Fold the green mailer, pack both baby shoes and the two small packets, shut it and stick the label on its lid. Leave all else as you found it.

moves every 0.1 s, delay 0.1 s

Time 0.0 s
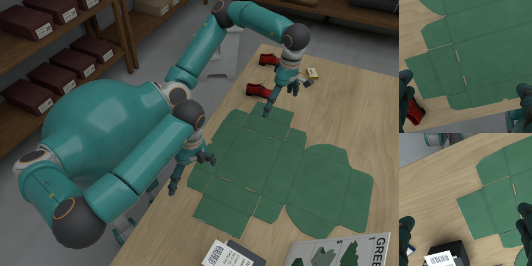C550 R490674360501600500571499570126t500425646i512574647m488574647e442628304 L561667427500600501429501430126t500575645i512426647m488426647e516621485

hold
Rt500498499i500503499m500503499
Rt500490494i500510495m500510495
Rt500481487i500520488m500520488
Rt500477483i500524484m500524484
Rt500482485i500520486m500520486
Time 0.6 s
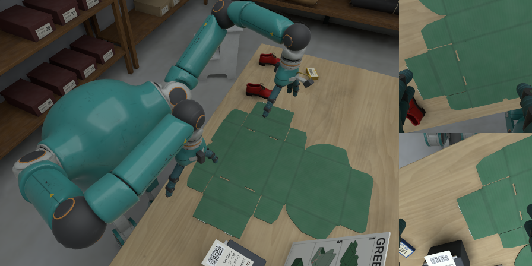C550 R490674360501600500571499570126t500408635i512591637m488591637e442628304 L561667427500600501429501430126t500575645i512426647m488426647e516621485

hold
hold
hold
hold
B497501504
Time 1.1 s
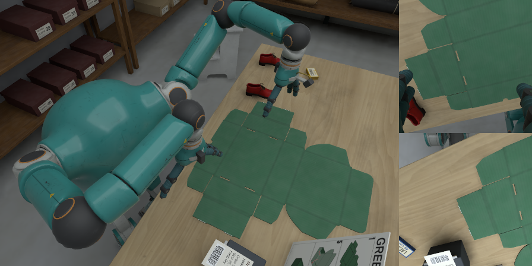C550 R490674360501600500571499570126t500399626i512602629m488602629e442628304 L561667427500600501429501430126t500575645i512426647m488426647e516621485

B488504516
B475507532
B463510546
B454512557
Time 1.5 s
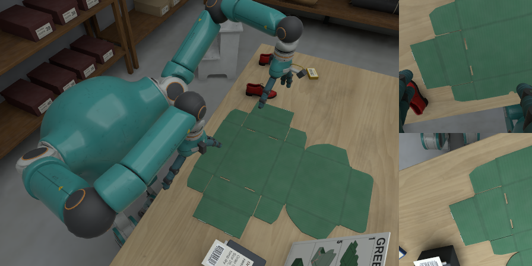C550 R490674375501600501565499576126t500399626i512602629m488602629e446628316 L555667448500600501435501424126t500575645i512426647m488426647e505621502

B448514566
B445514570
B445514570
B448513566
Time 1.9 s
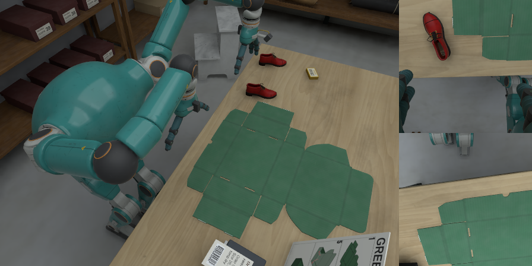C550 R482674413501600500548500588126t500399626i512602629m488602629e453628345 L531667498500600501452500412126t500575645i512426647m488426647e472621540

B454512559
B463510549
B474507535
B486504519
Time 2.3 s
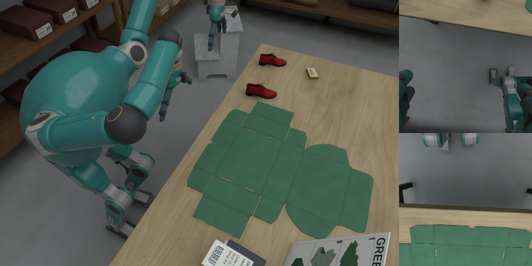C550 R472674439501600500534500594126t500399626i512602629m488602629e453628367 L507667530500600500466500406126t500575645i512426647m488426647e442621562

hold
hold
hold
hold
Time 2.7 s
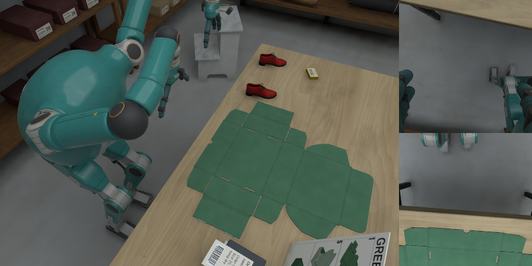C550 R472674439501600500533499594126t500399626i512602629m488602629e454628368 L507667531500600501467501406126t500575645i512426647m488426647e441621563

hold
hold
hold
hold
R503500500
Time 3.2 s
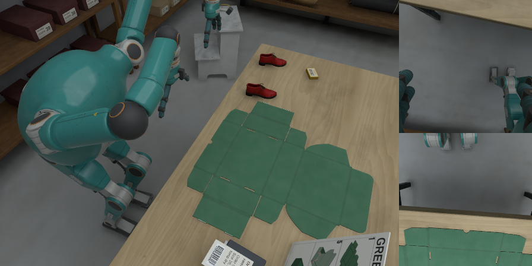C550 R472674440501600501533499594126t500399626i512602629m488602629e453628368 L506667531500600501467501406126t500575645i512426647m488426647e441621563

R513501498501502499500
R526503494503505498500
R540505489504507498500e507518496
R551509483503510498500e509523497
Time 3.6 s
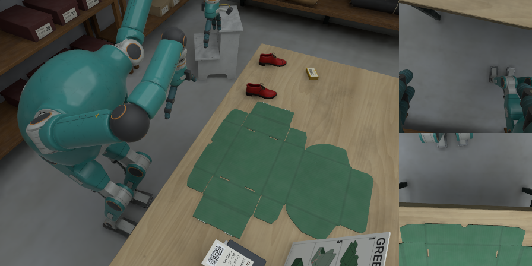C550 R482675438503600504539495592126t500399626i512602629m488602629e455632367 L506667531500600501467501406126t500575645i512426647m488426647e441621563

R557515475502512497500e509526496
R560520465501514497500e508527495
R558527456500515498500e507529494
R553532449498515499500e506528495
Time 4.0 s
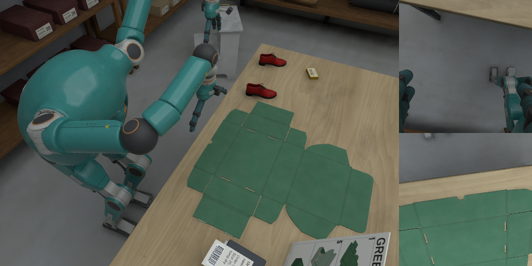C550 R509683424506600506557492582126t500399626i512602629m488602629e459644366 L506667531500600501467501406126t500575645i512426647m488426647e441621563

R544535446496514500500e505528495
R534535447495513501500e503526496
R524532453495511501500e503521497
R515526463496509501500e502517497
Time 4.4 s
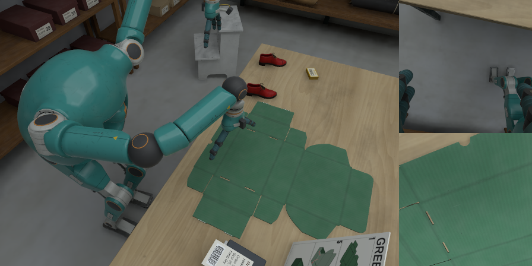C550 R525698403504600499572498570126t500399626i512602629m488602629e461655365 L506667531500600501467501406126t500575645i512426647m488426647e441622563

R508516476497506501500
R503507489
hold
R500500499
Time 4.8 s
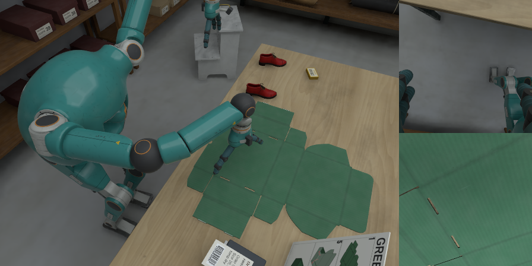C550 R528702396503600496575500566126t500399626i512602629m488602629e461658364 L506667531500600501467501406126t500575645i512426647m488426647e441622563

hold
hold
hold
L501501499500499500500
L503502498499497499500
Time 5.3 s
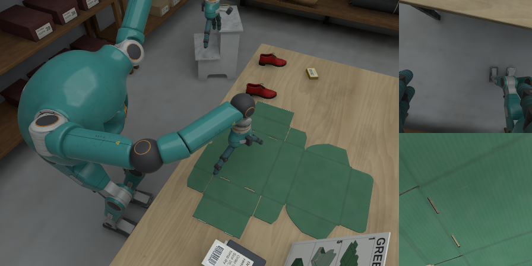C550 R528702396503600496575500566126t500399626i512602629m488602629e461658364 L506667531500600501468501405126t500575645i512426647m488426647e441622563

L505503497498495499500
L507505496497493499500e505505503
L509506495497491499500e507507504
L510507494496489498500e508508503
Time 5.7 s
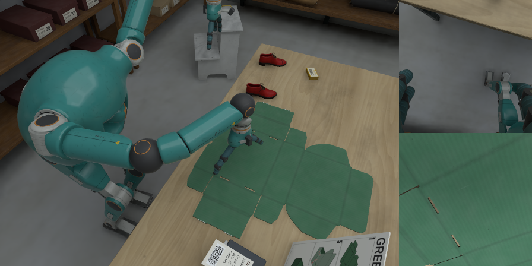C550 R528702396503600496575500566126t500399626i512602629m488602629e461658364 L509669529502600497477498403126t500575645i512426647m488426647e443623564

L512508492495487498500e508509503
L513509490495485498500e510509503
L515511489494483499500e511510503
L516512488492481499500e512512503
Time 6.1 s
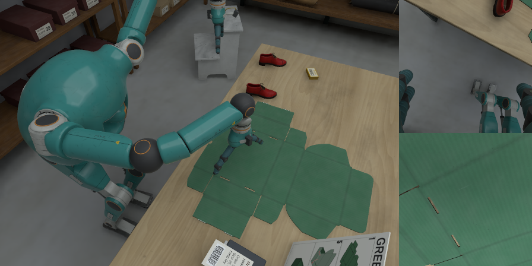C550 R528702396503600496575500566126t500399626i512602629m488602629e461658364 L515673525506599490499490400126t500575645i512426647m488426647e447627566

L518512486491480499500e513515503
L519512484491478500500e514515502
L519513482490477501500e514515501
R500500500 L520514481489476502500e514516501
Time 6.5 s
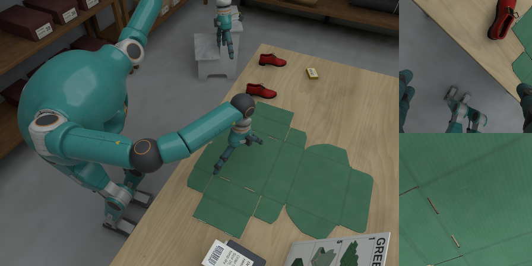C550 R528702396503600496575500566126t500399626i512602629m488602629e461658364 L524679519512597480531477408126t500575645i512426647m488426647e453634567

L520514479488475503500e515518501
L520514477487473504500e516519500
L520514476485472505500
L520514475485472506500
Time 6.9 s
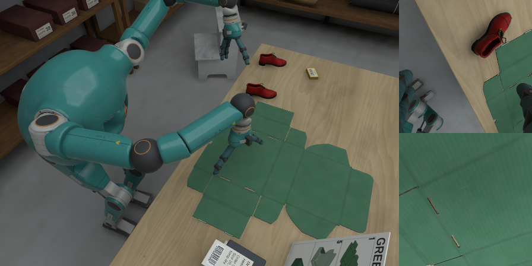C550 R528702396503600496575500566126t500399626i512602629m488602629e461658364 L533685509518592466565463433126t500575645i512426647m488426647e460642567

L520513473484472508500
L520513471483472510500
L519512470482473511500e516522495
L517512469482473512500e514518494
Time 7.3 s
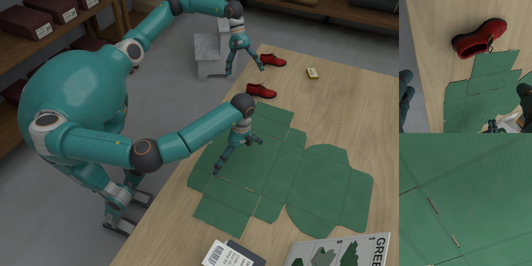C550 R528702396503600496575500566126t500399626i512602629m488602629e461658364 L543690497523585452589462476126t500575645i512426647m488426647e468653566

L516511469482473514500e514520493
L515511468481474516500e514522492
L514510468480475517500e515524491
L513508468481476517500
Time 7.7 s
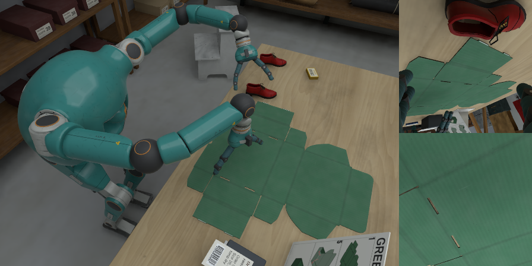C550 R528702396503600496575500566126t500399626i512602629m488602629e461658364 L550695482528574439596482522126t500575645i512426647m488426647e475663562

L512508468481477518500
L510508468481478520500
L509505468481479520500e511522488
L507505469481481520500e510523488
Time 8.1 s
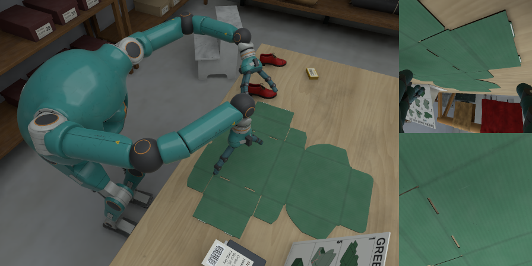C550 R528703396503600496575500566126t500399626i512602629m488602629e461658364 L556697468531562428583519553126t500575645i512426647m488426647e480672557

L506505470481483520500e509523487
L506503471482484520500e508519487
L504503473483486520500e507516488
L503502474484487519500e506517488
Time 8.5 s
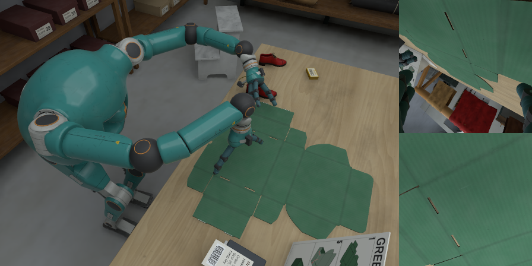C550 R528703396503600496575500566126t500399626i512602629m488602629e461658364 L559699456533550420558556559126t500575645i512426647m488426647e484680552

L502501475485488518500e506516487
L501501477486490517500e505514488
L501501479487492516500e504513489
L501500481488493515500e504512489
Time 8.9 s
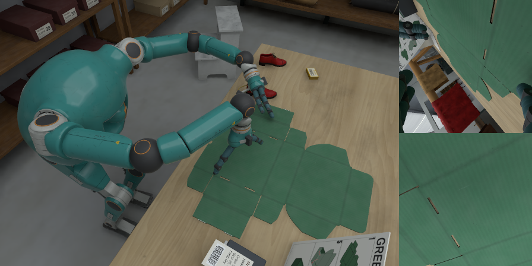C550 R528702396503600496575500566126t500399626i512602629m488602629e461658364 L560699445535540415532580551126t500575645i512426647m488426647e487687547

L500500484489494514500e503510491
L500500486491495512500e502509492
L500500488492495510500e502508493
L500500490493496509500
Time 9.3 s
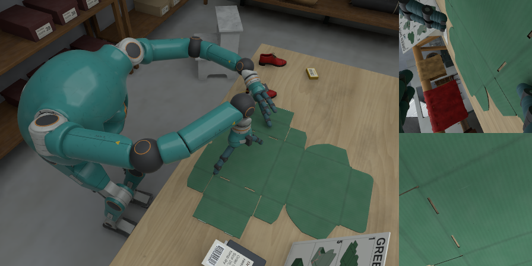C550 R528702396503600496575500566126t500399626i512602629m488602629e461658364 L560699439536533413513591540126t500575645i512426647m488426647e488691543

L499500492495497507500
L500499494496498505500
L500500496
L500500498499500501500
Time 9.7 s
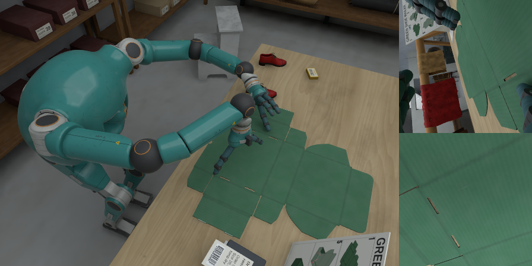C550 R528702396503600496575500566126t500399626i512602629m488602629e461658364 L560699436536530412505594534126t500575645i512426647m488426647e489692541

L500500500
hold
hold
R499519500
R499537500
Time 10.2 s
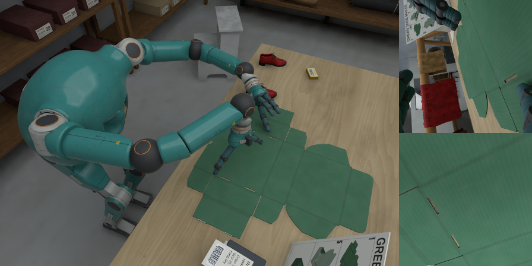C550 R528703396504600496575500566126t500399626i512602629m488602629e461660363 L560699436536530412504594533126t500575645i512426647m488426647e489692541

R499539500
R500531500
R500523501
R500517500
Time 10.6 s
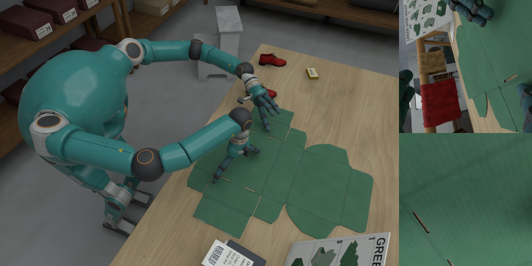C550 R527719396503600496575500566126t500399626i512602629m488602629e461668362 L560699436536530412504594534126t500575646i512426647m488426647e489692541

hold
R499508500499500501500
Ri500498502m500499501
hold
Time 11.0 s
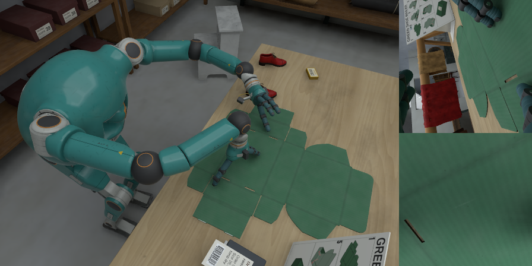C550 R527720396505600497575498566126t500398625i512604627m488603628e460668361 L560698436536530412505594534126t500575646i512426647m488426647e489692541

R498507500t500499500i500497502
R488507501m500498502
R476507502i500496503
R469507502499499502500m500497502
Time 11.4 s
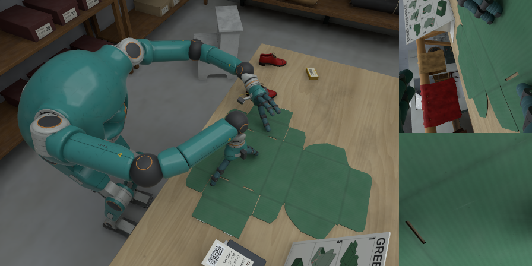C550 R523720397505600497575498566126t500397625i512604627m488604627e459669357 L561699436536530412504594534126t500575646i512426647m488426647e489692541

R468507502e488502479
R469507502499499502500t500501501i500496503m500497502
R468507502t500502501
R468507502499499503500i500496503
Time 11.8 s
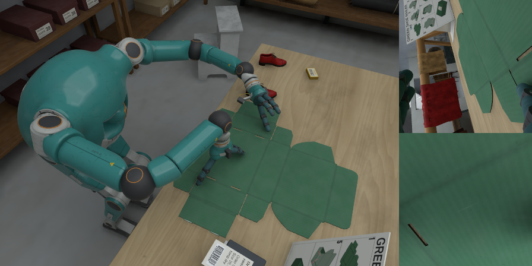C550 R511720397506600497575498567126t500397625i512603628m488602629e454669348 L560699436536530412504594534126t500575646i512426647m488426647e489692541

R468507502t500502501i500495503
R468507501500499502500
R467507500i500495503
R468508499499499503500
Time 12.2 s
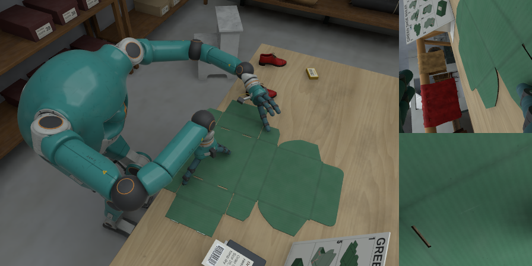C550 R498720397506600497574497567126t500398625i512601629m488601629e449670341 L560699436536530412504594533126t500575646i512426647m488426647e489692541

R468508498499498503500i500497502
R468508496e487500486
R468507495i500498502m500501500
R468507494499499502500i500498502
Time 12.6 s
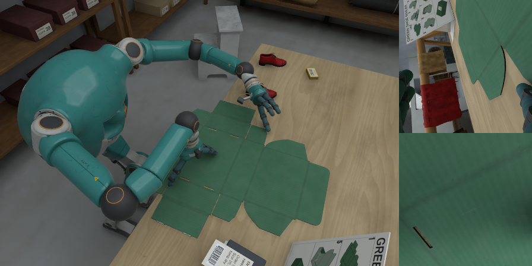C550 R486720396506600497573498568126t500398626i512602629m488602629e444669334 L560698436536530412504594533126t500575646i512426647m488426647e489692541

R468507493i500497502
R469506492499499502500m500499501
R471506491m500498501
R481507493500499502500
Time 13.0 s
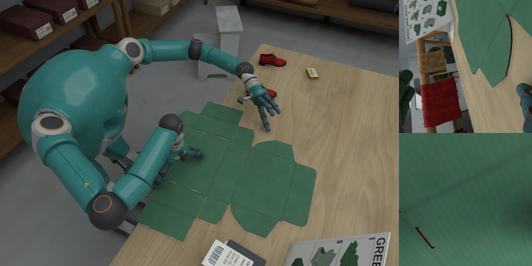C550 R474720393505600497572498569126t500399626i512603628m488603628e437669328 L560699436536530412504594533126t500575646i512426647m488426647e489692541

R491506497
Ri500495503m500498501
hold
R497507498t500500501i500496503
L500501499
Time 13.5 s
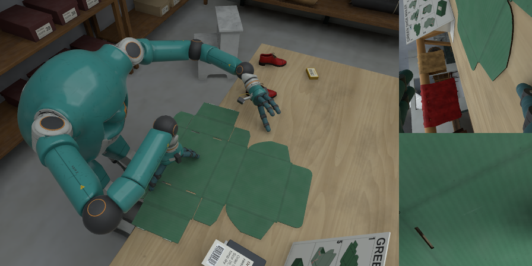C550 R473720392505600498572498570126t500398625i512602629m488601629e436669327 L560699436536530412504594534126t500575646i512426647m488426647e489692541

R496508498
Rm500501499e500498501 Le498499499
Rt500501501e499495502 L500501500e497497499
Re499496502 Le496495498
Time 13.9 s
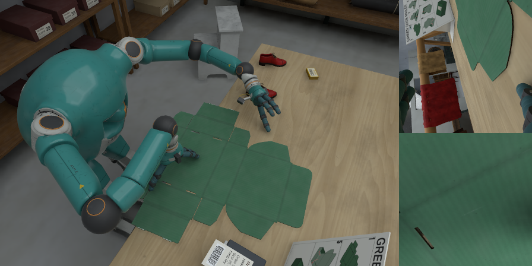C550 R473720392505600497572498570126t500397625i512602629m488602629e436667327 L560699436536530411505594533126t500575646i512426647m488426647e488691541

Rm500501499e499496502 Le496495498
Re498494502 Le496494497
R496509498e498494503 L500503500e495493497
Re497493503 Le494492496
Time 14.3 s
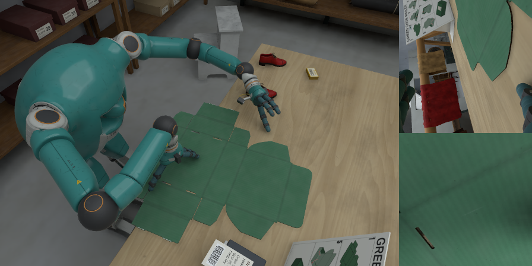C550 R473720392505600497572498570126t500397625i512603628m488602629e435664328 L560699436536530411505594533126t500575646i512426647m488426647e486689540

Re497492504 Le493492495
Rt500502501m500501499e496491505 Le493492494
R496509499e497490505 L500502499e492491493
Re496490506 Le492491492
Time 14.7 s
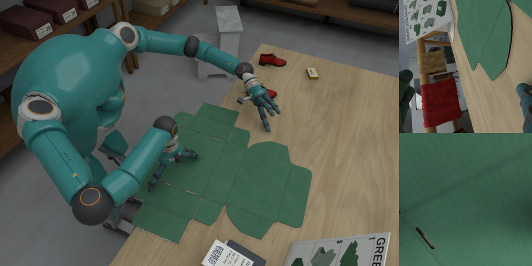C550 R473720392505600497572498570126t500398625i512603628m488602628e433658329 L560699436536530411505594533126t500575646i512426647m488426647e484685537

Re496490506 L500502500e491491491
R496509499e495490507 L500502500501499501500e491490490
Re495489508 Le490489489
Re495488509 Le489489487
